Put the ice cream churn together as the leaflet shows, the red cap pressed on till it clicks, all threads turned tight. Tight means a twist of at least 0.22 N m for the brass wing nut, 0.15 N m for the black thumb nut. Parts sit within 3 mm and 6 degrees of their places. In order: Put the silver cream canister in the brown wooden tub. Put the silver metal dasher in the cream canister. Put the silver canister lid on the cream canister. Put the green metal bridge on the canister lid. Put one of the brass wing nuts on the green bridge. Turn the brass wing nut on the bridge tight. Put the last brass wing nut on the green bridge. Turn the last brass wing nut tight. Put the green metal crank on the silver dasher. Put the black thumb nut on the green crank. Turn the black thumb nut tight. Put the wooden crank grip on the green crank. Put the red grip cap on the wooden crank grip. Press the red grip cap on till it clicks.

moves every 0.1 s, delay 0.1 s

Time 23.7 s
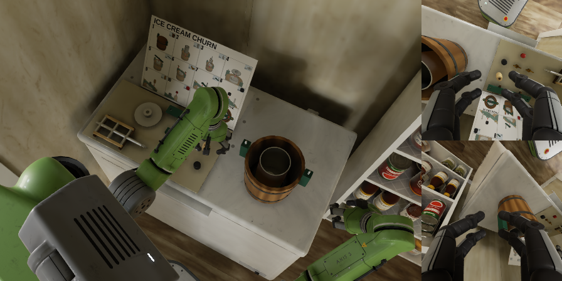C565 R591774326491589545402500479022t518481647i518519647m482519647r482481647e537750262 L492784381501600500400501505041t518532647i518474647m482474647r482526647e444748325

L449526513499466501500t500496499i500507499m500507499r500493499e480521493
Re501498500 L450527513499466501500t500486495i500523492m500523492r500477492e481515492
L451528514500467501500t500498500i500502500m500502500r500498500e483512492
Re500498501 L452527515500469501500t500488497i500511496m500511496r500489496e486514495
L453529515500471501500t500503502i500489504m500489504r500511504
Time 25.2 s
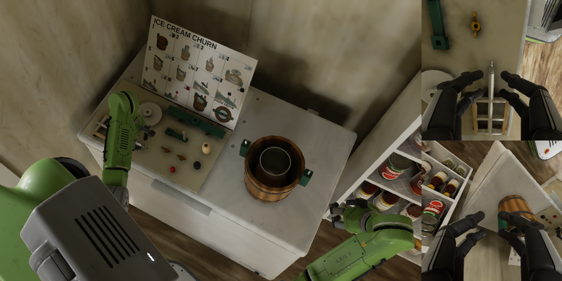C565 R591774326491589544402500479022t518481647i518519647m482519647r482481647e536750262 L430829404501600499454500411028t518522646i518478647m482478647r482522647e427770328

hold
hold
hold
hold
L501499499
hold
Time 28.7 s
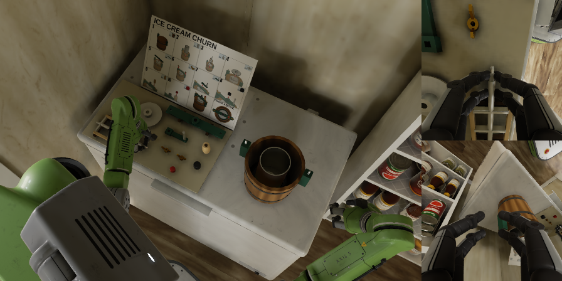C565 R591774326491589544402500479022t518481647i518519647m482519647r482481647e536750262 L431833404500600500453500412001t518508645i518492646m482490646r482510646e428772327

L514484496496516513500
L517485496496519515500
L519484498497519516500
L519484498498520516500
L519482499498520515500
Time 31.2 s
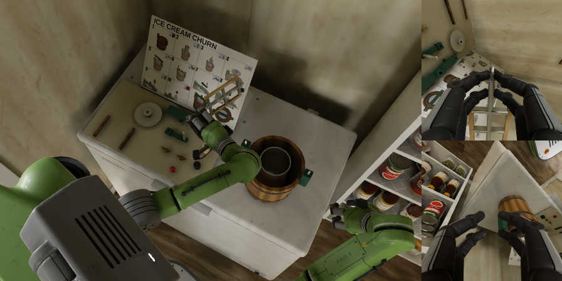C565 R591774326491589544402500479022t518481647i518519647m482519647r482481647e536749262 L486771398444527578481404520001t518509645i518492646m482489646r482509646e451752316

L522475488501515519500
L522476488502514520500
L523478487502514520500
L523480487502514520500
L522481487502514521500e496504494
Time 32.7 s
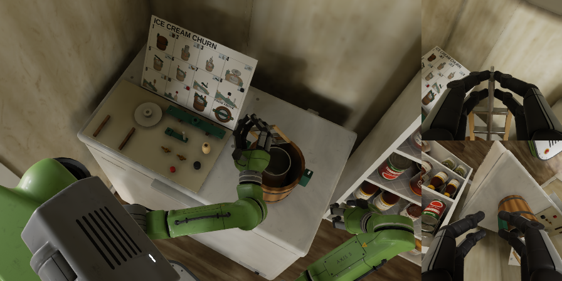C565 R591774326491589544402500479022t518481647i518519647m482519647r482481647e536749262 L528745380510491599587453487001t518509645i518492646m482489646r482510646e445752308

L526500489503515520500
L526501488503515520500
L526503488503514519500
L522503490502513516500
L516503493502511512500
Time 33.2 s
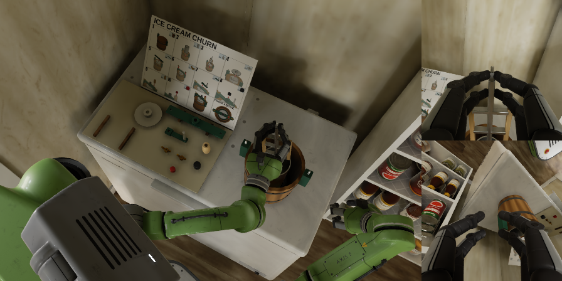C565 R591774326491589544402500479022t518481647i518519647m482519647r482481647e536749262 L544745374537495593592489463001t518508645i518492646m482489646r482510646e444750307

L508501496501506506500
L502500499500502502500
hold
hold
Lt501471482i500542467m500544467
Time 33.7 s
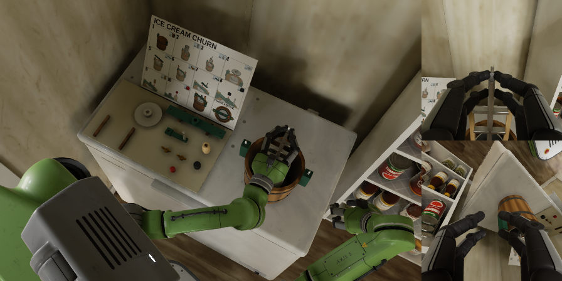C565 R591774326491589544402500479022t518481647i518519647m482519647r482481647e536749262 L549747372546499589589500454001t518508645i518492646m482489646r482510646e443748307

hold
L497498499
L496498500
L497499500
hold
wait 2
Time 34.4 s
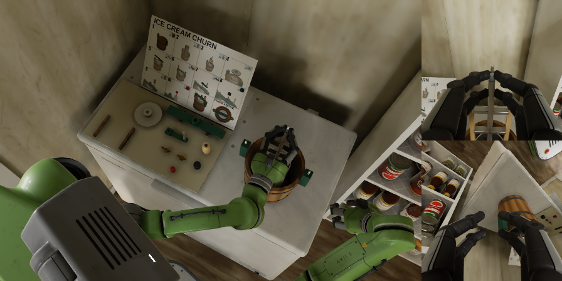C565 R591774326491589544402500479022t518481647i518519647m482519647r482481647e536749262 L548746372546499589589500454001t519508645i518492646m482489646r482510646e443748307

L498500500
Re501499501 L498503500501499499500e502507500
L498513500
L499524500
L499536500
L498546500
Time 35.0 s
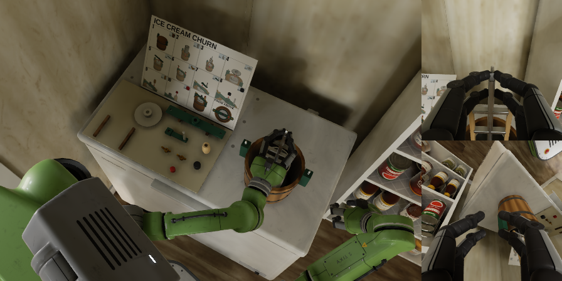C565 R591774326491589544402500479022t518481647i518519647m482519647r482481647e536749262 L549754372545498589589499455001t519509645i518492646m482489646r482510646e443752307

L498551500
L498550500
L498544499
L499536499
L499526499
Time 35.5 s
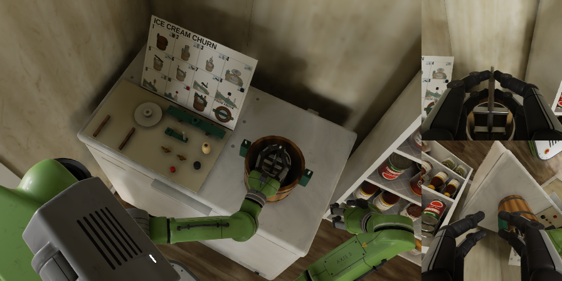C565 R591774326491589544402500479022t518481647i518519647m482519647r482481647e536749262 L548780372545498589589500455001t519508645i518492646m482490646r482510646e445760307

L498519500
L498515500
L499512500
L499507499
hold
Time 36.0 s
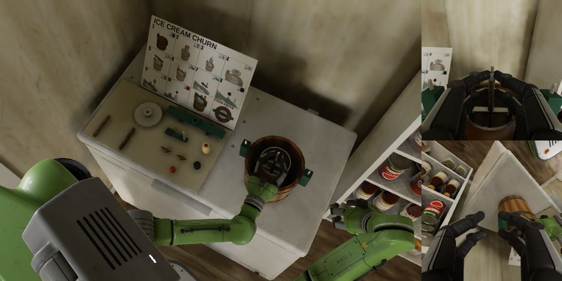C565 R591774326491589544402500479022t518481647i518519647m482519647r482481647e536749262 L549789372545498589589500455001t519508645i518492646m482490646r482510646e448764308

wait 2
L498500500t500484492i500525486m500525487r500475487
Lt500501500i500501500m500501500r500499500
Li500499500m500499500r500501500
Lt500501500i500499500m500499500r500501500
Lt500501499i500499499m500499499r500501499
Lt500502499i500498499m500498499r500501499
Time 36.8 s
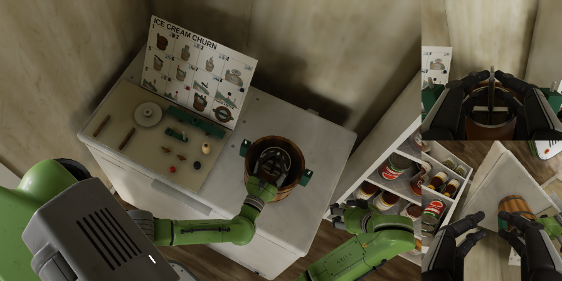C565 R591774326491589545402500479022t518481647i518519647m482519647r482481647e536749262 L548789372545498589589500455006t519511646i518489647m482487647r482513647e448764308

Lt500510500i500490499m500492499r500509499
Lt500512501i500487500m500490500r500511500
Lt500509502i500490501r500509501
Lt500503501m500496501
L496497494
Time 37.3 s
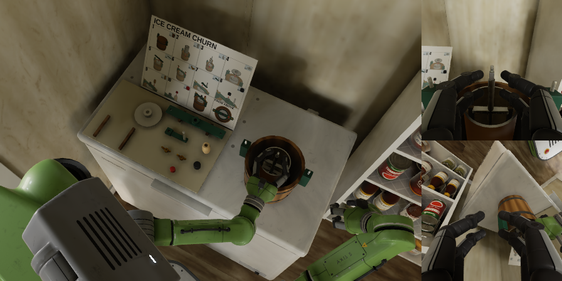C565 R591774326491589545402500479022t518481647i518519647m482519647r482481647e536749262 L548790372545498589589500455029t519523647i518478646m482478646r482522647e448764308

L490495484
L481491480499498497500t500506500i500495500m500495500r500505500
L472485486498493492500t500508500i500492500m500492500r500508500
L464481497497487487500
L459481508495483483500
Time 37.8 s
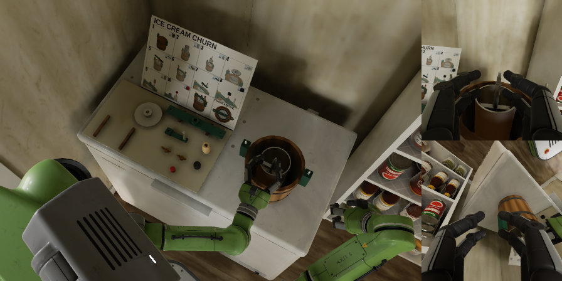C565 R591774326491589545402500479022t518481647i518519647m482519647r482481647e536749262 L537784366537497593592489463042t519529647i518471647m482471647r482529647e440763306

L457484515493481481500
L457488519491480481500t500501500
L459493521490480481500
L461497523489480482500
L463502524488480482500
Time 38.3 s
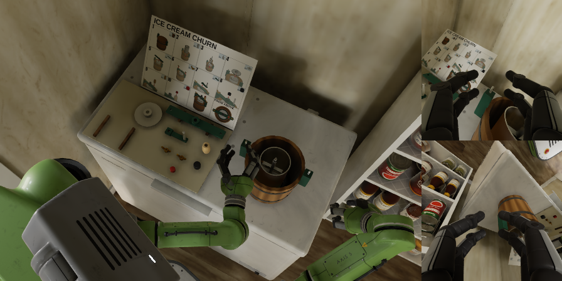C565 R591774326491589544402500479022t518481647i518519647m482519647r482481647e536749262 L517779374507504600591458495046t519531647i518469647m482469647r482531647e437762306

L465505525488479483500
L468508526487479483500
L469511528487480484500
L470513529487480484500
L471515529487480484500
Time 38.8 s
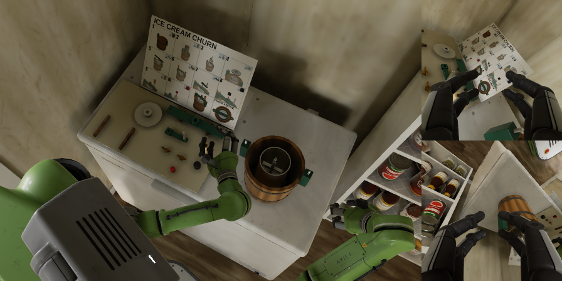C565 R591774326491589545402500479022t518481647i518519647m482519647r482481647e536749262 L499784388477529593568437537046t519531647i518469647m482469647r482531647e439761308

L472516530487480484500
L472517531487480485500
L472518532488480484500
L471520533488480484500
L470521533488481484500
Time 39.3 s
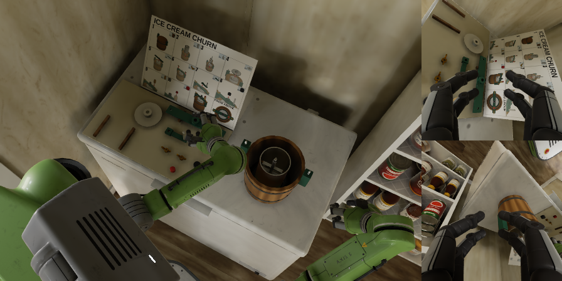C565 R591774326491589545402500479022t518481647i518519647m482519647r482481647e536749262 L484795404459558570528435571046t519531647i518469647m482469647r482531647e445760316

L469521534488481484500
L468522534489481483500
L467522534489481483500
L466523533489481483500
L464523532489481483500
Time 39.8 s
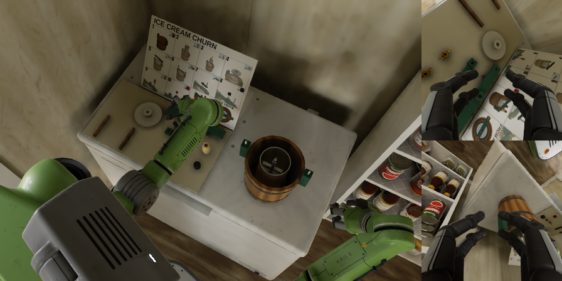C565 R591774326491589545402500479022t518481647i518519647m482519647r482481647e536749261 L467808422461583539481451585046t519531647i518469647m482469647r482531647e447759332

L463524530490482482500
L463523528490482481500
L463523525490482481500
L463522522490482482500
L467520517491484483500
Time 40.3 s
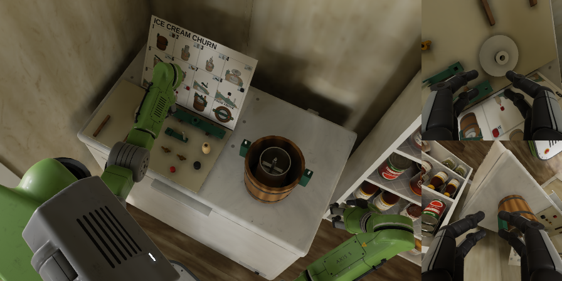C565 R591774326491589545402500479022t518481647i518519647m482519647r482481647e536749261 L447823438486599508437485576046t519531647i518469647m482469647r482531647e438754357

L474515511493488486500
L483509505496492490500
L493503501
hold
hold
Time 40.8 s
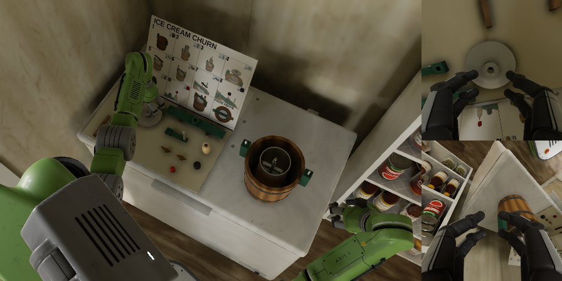C565 R590774326491589544402500479022t518481647i518519647m482519647r482481647e536749261 L439828441500600500427501568046t519531647i518469647m482469647r482531647e432752365

hold
hold
hold
L501499498
hold
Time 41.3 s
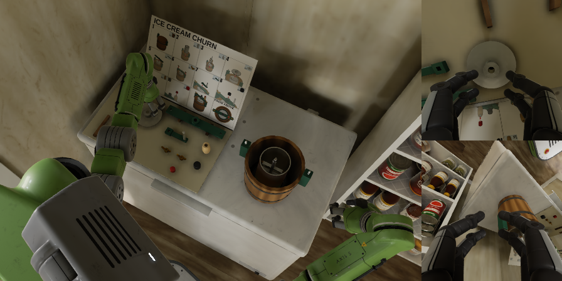C565 R591774326491589544402500479022t518481647i518519647m482519647r482481647e536749261 L440828441500600500427500568046t519531647i518469647m482469647r482531647e432752365

hold
hold
L499505498
L499512498500501500500
L499515498
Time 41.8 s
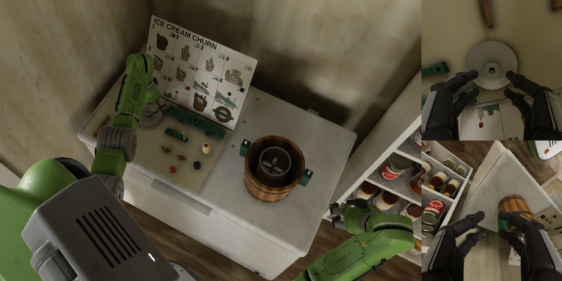C565 R591774326491589544402500479022t518481647i518519647m482519647r482481647e536749261 L440830440500600500427500568046t519531647i518469647m482469647r482531647e432752365

L499513498
L499507498
hold
L500499498
Lt500497500i500503500m500503500r500497500
